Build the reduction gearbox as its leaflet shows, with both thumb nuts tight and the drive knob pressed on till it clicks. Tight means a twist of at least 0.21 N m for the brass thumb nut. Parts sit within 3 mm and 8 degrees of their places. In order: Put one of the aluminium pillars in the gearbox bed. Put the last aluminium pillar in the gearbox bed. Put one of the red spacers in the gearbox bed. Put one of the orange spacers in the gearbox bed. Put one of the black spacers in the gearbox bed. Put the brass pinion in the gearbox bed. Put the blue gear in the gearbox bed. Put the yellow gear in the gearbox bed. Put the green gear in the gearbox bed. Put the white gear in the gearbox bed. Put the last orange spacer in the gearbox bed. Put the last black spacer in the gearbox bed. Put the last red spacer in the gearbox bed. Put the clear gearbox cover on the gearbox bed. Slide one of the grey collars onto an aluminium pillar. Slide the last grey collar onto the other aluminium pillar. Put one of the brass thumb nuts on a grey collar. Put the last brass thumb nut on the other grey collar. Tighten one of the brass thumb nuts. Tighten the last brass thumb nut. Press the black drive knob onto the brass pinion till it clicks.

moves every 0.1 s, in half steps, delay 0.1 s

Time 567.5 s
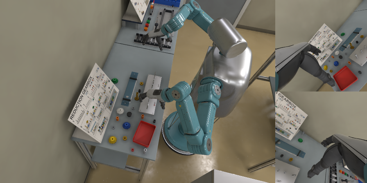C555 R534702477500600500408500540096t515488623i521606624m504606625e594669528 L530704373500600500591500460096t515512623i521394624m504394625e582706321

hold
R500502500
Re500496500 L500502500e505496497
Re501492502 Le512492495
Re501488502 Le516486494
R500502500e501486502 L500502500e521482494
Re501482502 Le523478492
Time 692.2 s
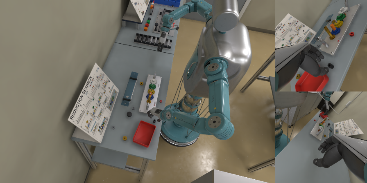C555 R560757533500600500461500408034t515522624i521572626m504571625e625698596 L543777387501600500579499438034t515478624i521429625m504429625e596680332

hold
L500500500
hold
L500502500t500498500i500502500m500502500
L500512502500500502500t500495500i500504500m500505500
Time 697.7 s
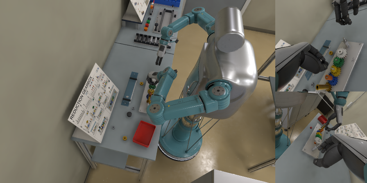C555 R555757495500600501461500408034t515522624i521572626m504571625e620698560 L539758445499600500579501439008t515467624i521441626m504447625e536708361

hold
hold
hold
hold
hold
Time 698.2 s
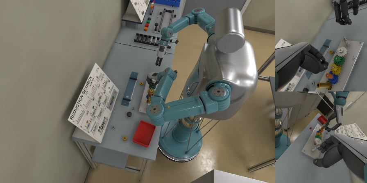C555 R555757495500600500461500408034t515522624i521572626m504571625e620698558 L539758444499600500579501439008t515467624i521441626m504447625e535708359

hold
L500510502
L500522500502500500500
L500534500502500502500
L500538502502500502500
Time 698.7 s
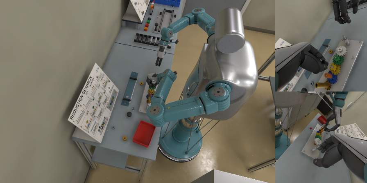C555 R554757495500600500461500408034t515522624i521572626m504571625e620698557 L539761444499600501579501439008t515467624i521441626m504447625e536710358

L502534502502500502500
L500526502502500502500
L500518500
L500510500502500500500
L500508500
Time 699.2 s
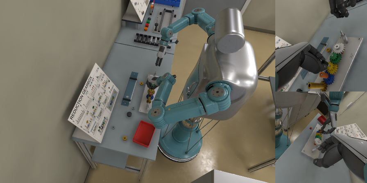C555 R554757495500600500461500408034t515522624i521572626m504571625e620698557 L539768445498600502579503438008t515467624i521441626m504447625e538714358

L500508500
L500508500
L500508500
hold
hold
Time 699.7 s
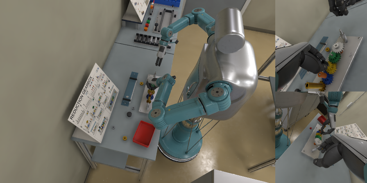C555 R554757495500600500461500408034t515522624i521572626m504571625e620698557 L539771445499600503579503439008t515467624i521441626m504447625e539716357

hold
hold
hold
L500500502
hold
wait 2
